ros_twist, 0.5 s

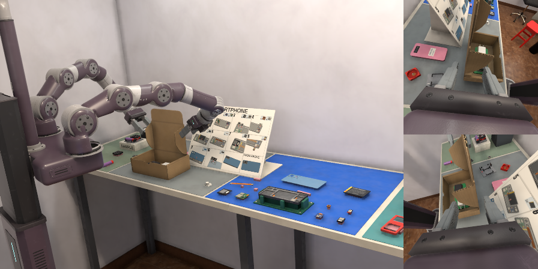R 594 -72 186, -14 78 -61, 99 15 -4, 59. L 542 195 171, 14 -77 -63, -98 -19 1, 57. Base. Camera -495 -1605 716, 58 76 -28, 77 -62 -10

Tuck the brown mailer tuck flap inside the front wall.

right_twist: {linear: {x: -0.023, y: -0.024, z: 0.178}, angular: {x: 0.42, y: 0.56, z: -0.98}}
right_gripper: {position: 0.059}
left_twist: {linear: {x: 0.075, y: -0.016, z: -0.156}, angular: {x: -0.16, y: 0.16, z: -0.08}}
left_gripper: {position: 0.016}
cmd_vel: {linear: {x: 0.000, y: 0.000}, angular: {z: 0.000}}
